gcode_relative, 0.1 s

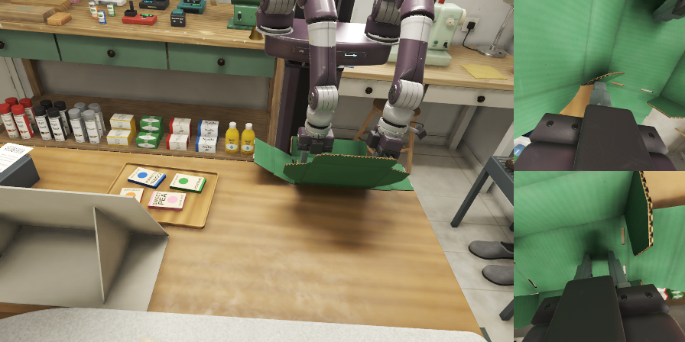R 505 -65 835, 1 0 -100, 0 -100 0, 32. L 577 93 885, 13 -12 -98, -99 -2 -13, 0. Base. Camera 1343 -243 1473, -78 2 -62, -3 100 7

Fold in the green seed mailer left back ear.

T1 G91 G1 X0.0 Y0.0 Z0.0 A0.0 B0.0 C0.0 S32.0
T2 G91 G1 X2.5 Y-8.8 Z-5.7 A1.3 B-0.5 C0.1 S0.0
